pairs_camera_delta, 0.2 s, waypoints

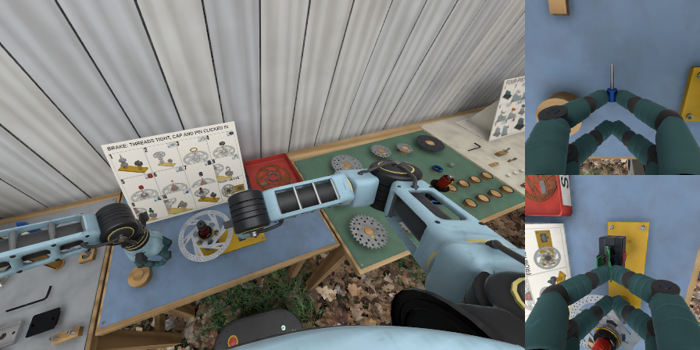R -53 142 543, -12 34 93, 30 91 -29, 0, tips 19 -7 129, 19 4 130, -19 4 130, -19 -5 130. L -311 248 564, 0 65 76, 95 -24 21, 5, tips 19 10 131, 19 -11 131, -19 -5 130, -19 5 130. Base. Camera 1403, 0 -66 -76

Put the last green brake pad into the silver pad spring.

R: position x=-1 y=-5 z=+3 rotation rx=-9.5 ry=+2.3 rz=-1.3 thumb thumb_x=+0 thumb_y=+22 thumb_z=-13 index index_x=+0 index_y=-35 index_z=-29 middle middle_x=+0 middle_y=-34 middle_z=-27 ring ring_x=+0 ring_y=+34 ring_z=-27 | L: position x=+0 y=+0 z=+0 grip=-5 thumb thumb_x=+0 thumb_y=-15 thumb_z=-7 index index_x=-1 index_y=+26 index_z=-15 middle middle_x=+0 middle_y=+19 middle_z=-11 ring ring_x=+0 ring_y=-18 ring_z=-11 | base forward=+0 left=+0 turn_left=+0.0
